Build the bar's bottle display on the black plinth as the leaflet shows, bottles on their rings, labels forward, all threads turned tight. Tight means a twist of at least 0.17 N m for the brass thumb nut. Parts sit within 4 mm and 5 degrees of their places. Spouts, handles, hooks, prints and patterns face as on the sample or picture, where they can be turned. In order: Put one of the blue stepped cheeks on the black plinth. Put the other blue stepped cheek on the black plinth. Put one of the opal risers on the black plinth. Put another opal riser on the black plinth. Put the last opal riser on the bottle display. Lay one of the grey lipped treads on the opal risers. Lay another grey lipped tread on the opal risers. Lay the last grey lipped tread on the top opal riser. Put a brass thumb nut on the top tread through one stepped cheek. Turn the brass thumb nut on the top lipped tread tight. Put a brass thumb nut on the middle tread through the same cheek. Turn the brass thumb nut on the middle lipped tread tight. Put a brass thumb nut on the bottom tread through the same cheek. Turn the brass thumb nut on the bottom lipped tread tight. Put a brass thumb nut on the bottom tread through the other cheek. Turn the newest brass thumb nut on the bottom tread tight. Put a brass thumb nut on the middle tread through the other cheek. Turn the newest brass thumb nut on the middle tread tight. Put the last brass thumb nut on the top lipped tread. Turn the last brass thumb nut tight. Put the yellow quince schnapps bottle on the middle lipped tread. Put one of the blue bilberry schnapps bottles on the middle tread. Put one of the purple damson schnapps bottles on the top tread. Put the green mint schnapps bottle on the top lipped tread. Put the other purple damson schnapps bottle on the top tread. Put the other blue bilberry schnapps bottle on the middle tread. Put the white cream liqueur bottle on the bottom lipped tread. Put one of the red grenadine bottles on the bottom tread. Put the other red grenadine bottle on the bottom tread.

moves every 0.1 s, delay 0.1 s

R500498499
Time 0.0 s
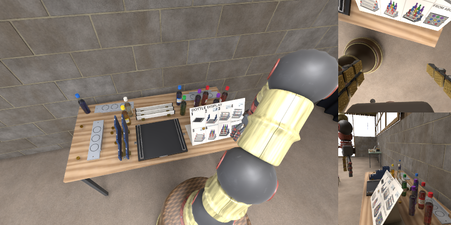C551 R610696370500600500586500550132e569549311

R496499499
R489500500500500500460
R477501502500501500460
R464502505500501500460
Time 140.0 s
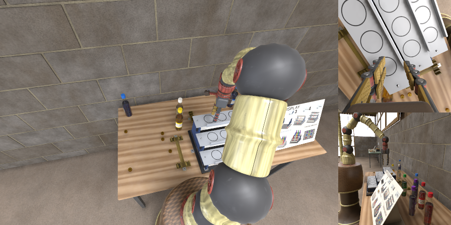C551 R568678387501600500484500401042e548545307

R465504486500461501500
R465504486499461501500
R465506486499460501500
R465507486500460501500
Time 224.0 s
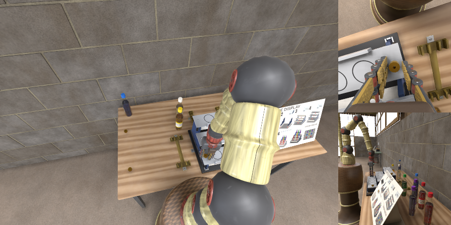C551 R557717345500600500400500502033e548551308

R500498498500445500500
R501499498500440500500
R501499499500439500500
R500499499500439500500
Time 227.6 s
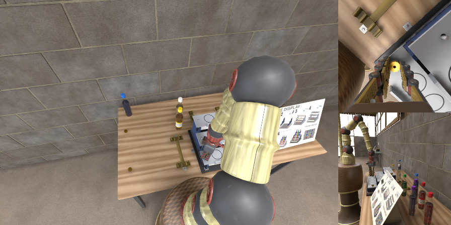C551 R557717345500600499556501583022e548551308

R501499500501563500500
R501499500500563500500
R502499499500562500500
R502499499500562499500
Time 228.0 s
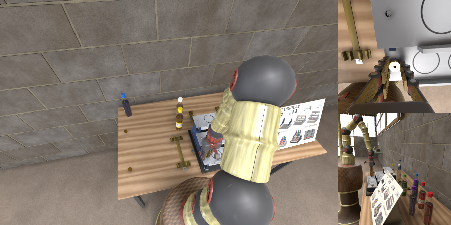C551 R557717345499600499600501507022e549551308

R502499499500562499500
R501499498500563499500
R501498498500563499500
R501499498500562499500
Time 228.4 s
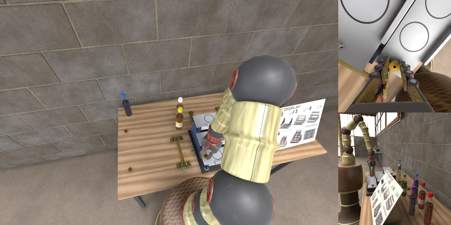C551 R557717344499600499568500426022e549550308

R501499498500562499500
R501498498500562500500
R500498498500562500500
R500498498500563499500
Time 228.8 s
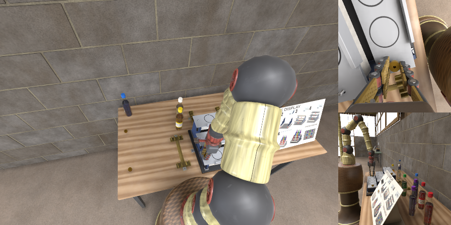C551 R557717344499600499485499401022e549550308

R500498498500563499500
R499498498500562499500
R499498499500562500500
R499498499500562500500
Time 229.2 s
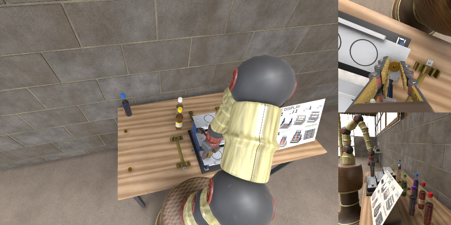C551 R557717344500600500413500451022e548550308

R499498499500548500500
R499498499500524500500
hold
hold
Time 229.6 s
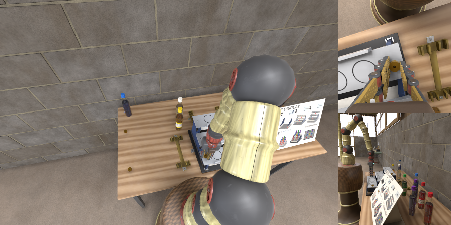C551 R557717345500600500400500504022e548550308

hold
R499498499500500500511
hold
hold
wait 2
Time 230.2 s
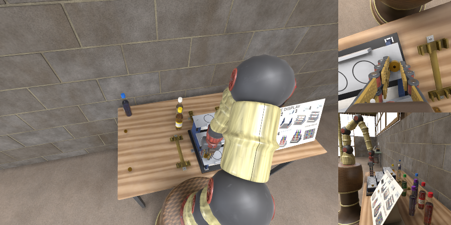C551 R557717345500600500400500505024e548550308

hold
hold
hold
R500499499500486500500
R500499499501462500500
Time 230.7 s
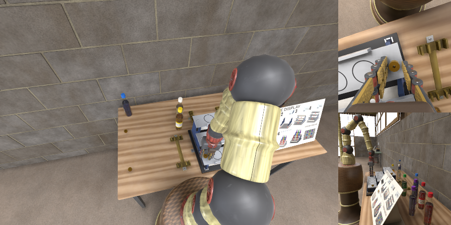C551 R557717345500600499400500505033e548550308

R500499498501445500500
R501498498500440500500
R501498498500439500500
R501499499500439500500
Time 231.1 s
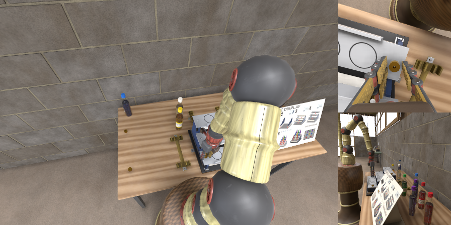C551 R557717344500600500420500440033e548550308

R500499498500439500500
R500498499500438500500
R501498499500438500500
R501499499500439500500
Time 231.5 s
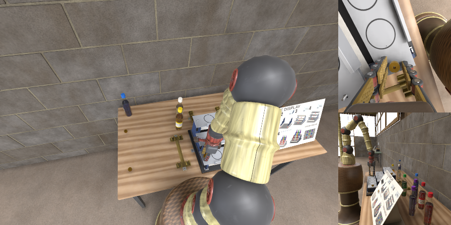C551 R557717344500600500497500400033e548550308

R501499499500439500500
R500499499501439500500
R500498500501439500500
R500498499500439500500
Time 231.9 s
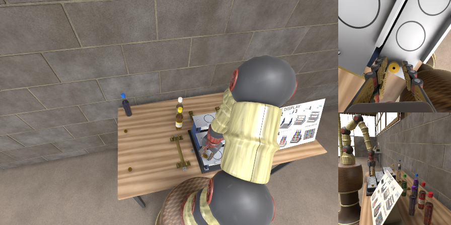C551 R558717345500600500577500436033e548551308

R500498500500439499500
R500499500500438500500
R500499500500438500500
R500499500500439500500
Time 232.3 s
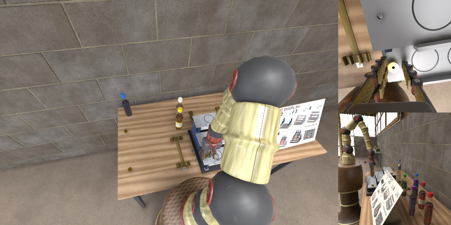C551 R558717345500600500598500520033e548551308

R499498499500439500500
R499498499501439500500
R499498499501439500500
R499499499500439500500
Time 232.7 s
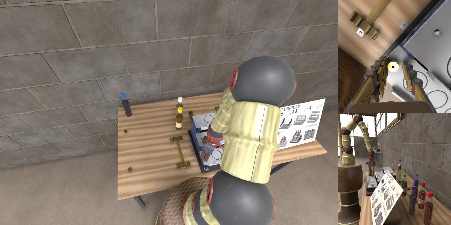C551 R557717345500600500545500589033e548551308

R499499499500452499479
R499499499500476500500
hold
hold
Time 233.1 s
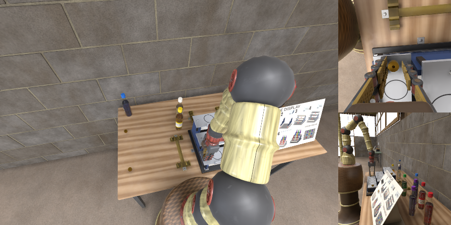C551 R557717345500600500481500598033e548551308

hold
hold
hold
hold
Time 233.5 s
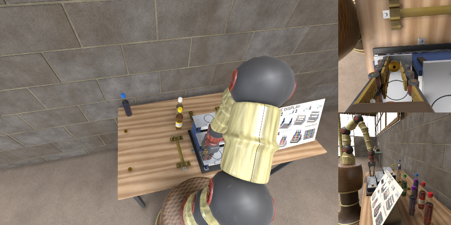C551 R557717345500600499481501598023e548551308

hold
hold
hold
hold
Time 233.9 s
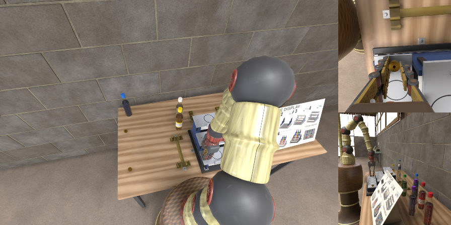C551 R557717345500600499481501598022e548551308

R500498500501513500500
R501498500501537500500
R501498500500555500500
R501498500500561499500
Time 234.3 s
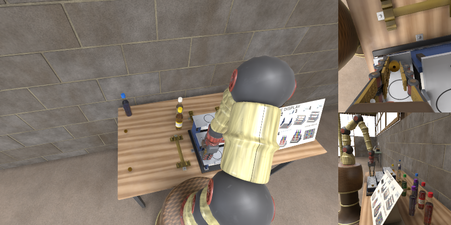C551 R557717345499600499505501600022e548551308

R501498500500562499500
R501498500500562500500
R501498500501562500500
R501498500501562500500
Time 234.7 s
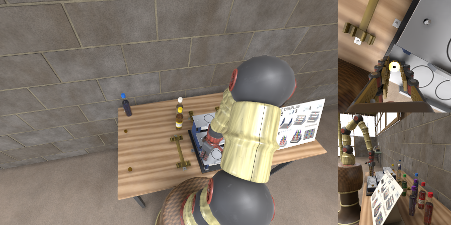C551 R557717345500600499581501559022e548551308

R501498499501562500500
R501498499500562500500
R501498499500562500500
R501498499500562500500
